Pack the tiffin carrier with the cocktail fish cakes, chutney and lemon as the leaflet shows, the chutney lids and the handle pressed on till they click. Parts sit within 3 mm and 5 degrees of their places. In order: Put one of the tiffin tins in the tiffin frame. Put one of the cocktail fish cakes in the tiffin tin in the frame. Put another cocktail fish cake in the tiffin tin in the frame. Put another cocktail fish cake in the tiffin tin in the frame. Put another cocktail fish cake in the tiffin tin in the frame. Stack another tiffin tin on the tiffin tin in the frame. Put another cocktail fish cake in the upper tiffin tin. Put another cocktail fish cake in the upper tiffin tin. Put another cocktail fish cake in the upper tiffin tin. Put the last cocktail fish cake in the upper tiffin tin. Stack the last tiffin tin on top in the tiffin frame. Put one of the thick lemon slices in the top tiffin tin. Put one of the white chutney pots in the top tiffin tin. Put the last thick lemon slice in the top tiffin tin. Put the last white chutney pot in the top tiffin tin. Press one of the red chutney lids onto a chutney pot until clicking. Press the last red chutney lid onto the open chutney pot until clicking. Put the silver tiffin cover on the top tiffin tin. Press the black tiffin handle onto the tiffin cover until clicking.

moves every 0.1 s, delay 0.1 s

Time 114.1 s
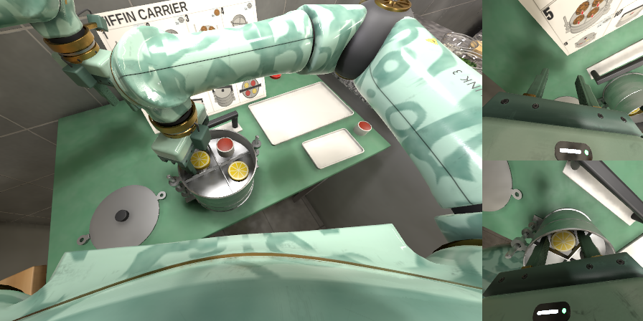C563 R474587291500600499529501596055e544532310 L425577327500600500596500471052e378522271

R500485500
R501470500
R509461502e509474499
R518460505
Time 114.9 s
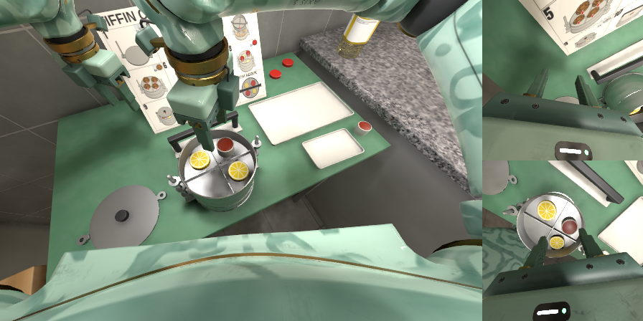C563 R489566296499600500530501596061e558518310 L425577327500600500596500471052e378522271

R552500516e552506494
R552503516e551510491
R552505516e551511487
R552507516e550512483
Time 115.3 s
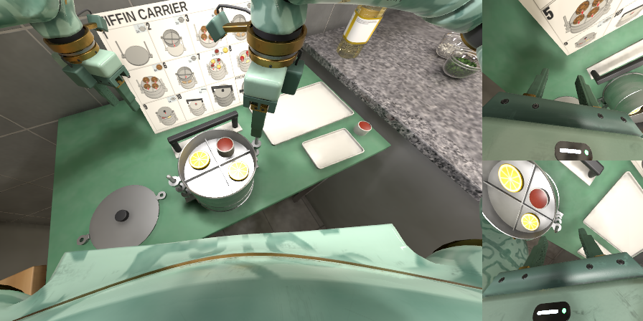C563 R512566304499600499529501596061e581521307 L425577327500600500596500471052e378522271

R552509515e547515480
R552511515e545517477
R551512516e541517475
R551513516e537517473
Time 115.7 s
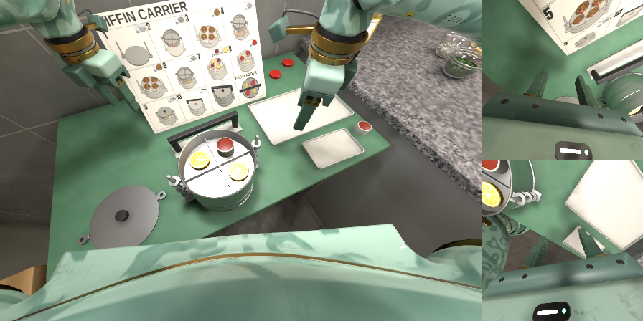C563 R535570311499600499529501596061e603527298 L425577327500600500596500471052e378522271

R551514516e533518472
R551515515
R550516515
R550518515
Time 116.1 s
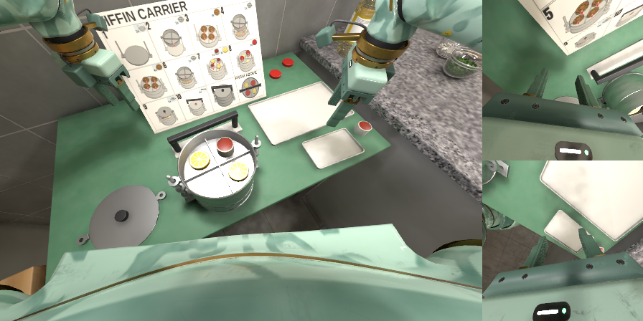C563 R557576318499600499529501596061e618535286 L425577327500600500596500471052e378522271

R549519515
R549520515
R548522515
R547525515
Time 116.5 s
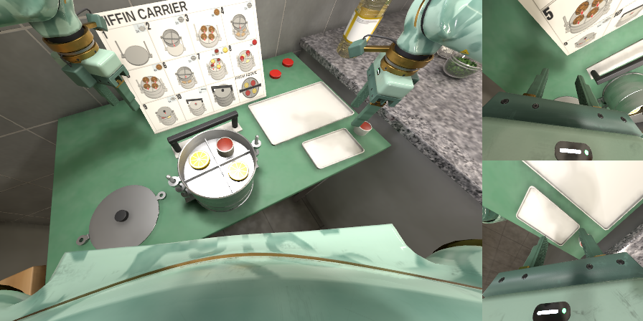C563 R576583324499600499529501596061e627540274 L425577327500600500596500471052e378522271

R544528514
R540530512
R529528508501500499500
R518524505
